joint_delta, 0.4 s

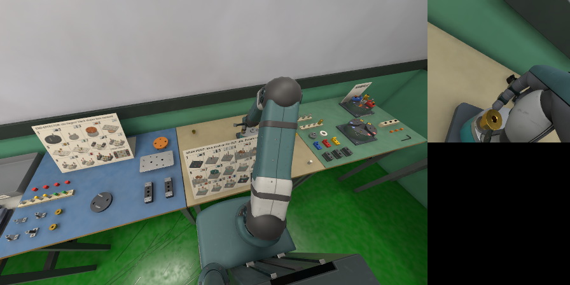R joints 19 41 108 -6 0, 612 -172 98, 0 0 -100, 94 -33 0, 19, tips 13 23 124, 17 69 125, 7 45 69. Torso joints 694. Base. Camera 13 158 818, 59 -12 -80, -20 -98 0

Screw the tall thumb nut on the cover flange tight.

R500500500500500483t488513500i511488500m500500500 B500500500
